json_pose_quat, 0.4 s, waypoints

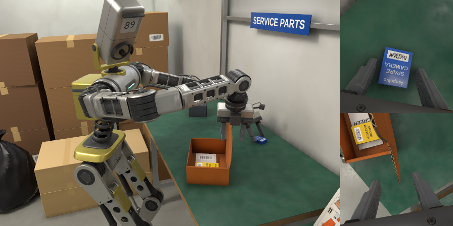R 536 -213 1034, -4 19 -98, 100 6 -3, 50. L 671 227 823, 43 -36 -83, -65 -76 0, 61. Base. Camera 521 -1092 1469, -20 91 -37, 98 21 -4
{"right": {"position": [0.536, -0.213, 1.034], "rotation": [0.078, -0.682, -0.725, -0.055], "gripper": 0.050}, "left": {"position": [0.671, 0.227, 0.823], "rotation": [0.102, 0.898, -0.328, 0.275], "gripper": 0.061}, "base": [0.000, 0.000, 0.000]}

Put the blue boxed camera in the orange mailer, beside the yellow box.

{"right": {"position": [0.537, -0.212, 1.034]}, "left": {"position": [0.670, 0.227, 0.823], "rotation": [0.101, 0.898, -0.328, 0.275], "gripper": 0.038}}
